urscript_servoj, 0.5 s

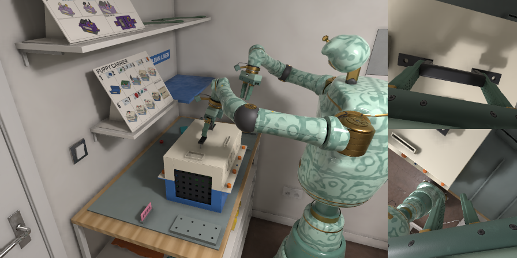R joints 91 44 -61 108 -133 129 147, 444 -182 1278, 16 19 -97, 77 -64 0, 31. L joints 98 12 -90 74 114 -104 95, 562 42 1185, 26 1 -97, 1 -100 0, 103. Torso joints 459. Base. Camera 223 1074 1728, 33 -83 -45, -93 -36 -1
servoj([1.5805, 0.7737, -1.0585, 1.8909, -2.3141, 2.2552, 2.5744]) # right
rq_move(184) # right
servoj([1.7142, 0.2138, -1.5714, 1.2868, 1.9934, -1.8123, 1.6578]) # left
rq_move(15) # left
set_torso([0.459])
set_base([0.000, 0.000, 0.0000])

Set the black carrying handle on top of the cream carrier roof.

servoj([1.7019, 0.2149, -1.5739, 1.2796, 1.9791, -1.8023, 1.6544]) # left
rq_move(39) # left
set_base([0.000, 0.000, -0.0001])
